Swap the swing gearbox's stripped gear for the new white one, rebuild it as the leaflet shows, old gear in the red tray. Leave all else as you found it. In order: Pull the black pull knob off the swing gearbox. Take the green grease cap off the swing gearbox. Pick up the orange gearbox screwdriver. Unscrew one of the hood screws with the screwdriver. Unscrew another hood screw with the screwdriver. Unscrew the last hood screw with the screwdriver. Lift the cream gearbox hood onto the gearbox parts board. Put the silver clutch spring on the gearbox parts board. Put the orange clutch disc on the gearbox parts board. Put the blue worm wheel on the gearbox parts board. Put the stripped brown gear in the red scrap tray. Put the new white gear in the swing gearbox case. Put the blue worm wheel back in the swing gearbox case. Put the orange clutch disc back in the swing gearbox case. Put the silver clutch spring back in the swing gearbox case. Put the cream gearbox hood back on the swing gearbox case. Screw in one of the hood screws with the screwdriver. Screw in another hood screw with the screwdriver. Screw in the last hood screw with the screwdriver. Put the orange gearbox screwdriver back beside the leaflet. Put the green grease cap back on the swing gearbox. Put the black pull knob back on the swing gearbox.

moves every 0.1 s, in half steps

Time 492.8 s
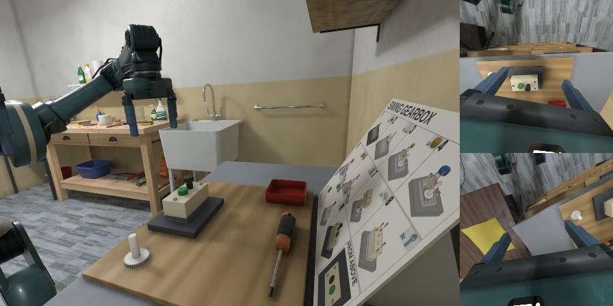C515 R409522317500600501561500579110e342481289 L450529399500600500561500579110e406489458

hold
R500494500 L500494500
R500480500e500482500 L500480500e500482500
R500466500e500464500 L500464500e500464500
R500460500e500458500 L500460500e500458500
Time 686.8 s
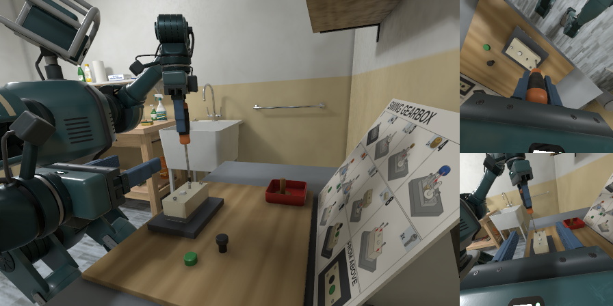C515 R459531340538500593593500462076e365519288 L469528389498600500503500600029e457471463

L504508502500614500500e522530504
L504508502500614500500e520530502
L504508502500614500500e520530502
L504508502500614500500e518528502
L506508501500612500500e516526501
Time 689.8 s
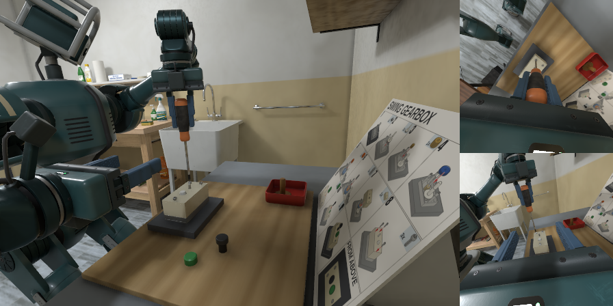C515 R459531340537500593593500463076e365519288 L470526389499600502599501516029e463480463

L498500500500388500500
L496500498498388500500e486474503
L498500498498388500500
L498498498500388502500e484474501
L498500498500386502500
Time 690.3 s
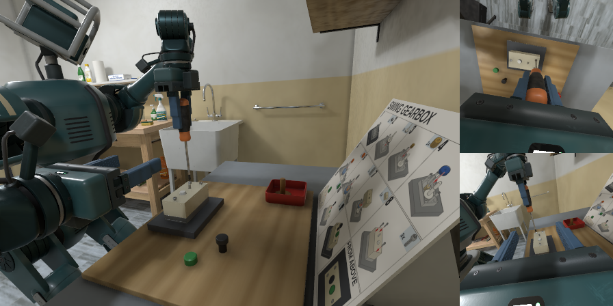C515 R459531340538500593593500462076e365519288 L470526389498600500532501595029e459474463

L498498498500386500500e480472498
L500500498500388500500
L500498496500388500500e476472496
L500500496500388500500
L502500496500388500500e472472494
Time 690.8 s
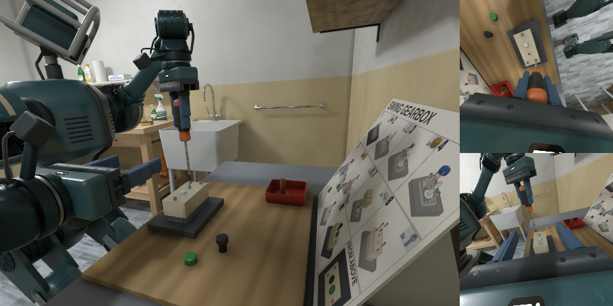C515 R459531340537500593593500463076e365519288 L470526388498600499432500573029e453466462

L502504498500392500500
L502512500500420500500
L500518500500454500500
L500512500500480500500
hold
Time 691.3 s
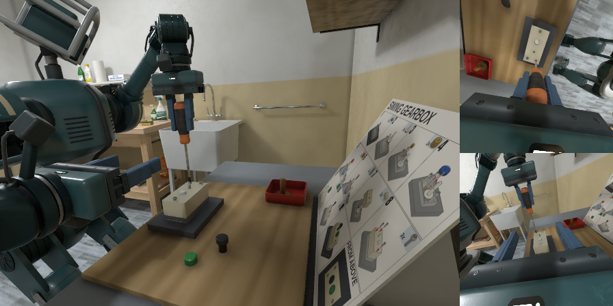C515 R458531340537500593593500463076e365519288 L470528388499600498404500529029e449463461

hold
L500510502500550500500e510510503
L498510502500598498500e523522508
L500510502500614498500e529530509
L502508502500616500500e529532509
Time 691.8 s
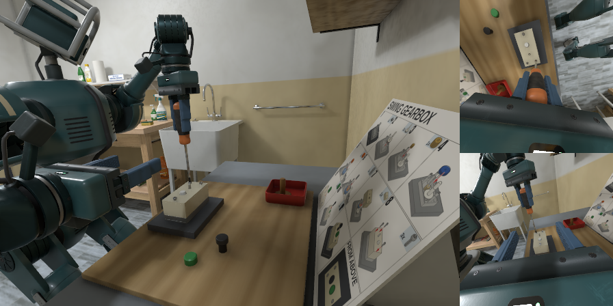C515 R459531340538500593593500462076e365519288 L470528388499600498444500583029e453466462

L502508504500616500500e530532507
L502508504500616500500e526532506
L502508502500616500500e524532504
L504508502500616500500e522530502
L504506502500616500500e520530502
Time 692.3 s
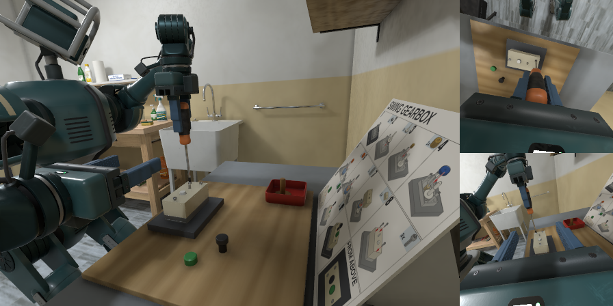C515 R459531340538500593593500462076e365519288 L470528389498600501547500589029e459474463

L504506502500616500500
L504506502500616500500e518528502
L504506500498616500500
L504506500500616500500e514524501
L504506498500616500500
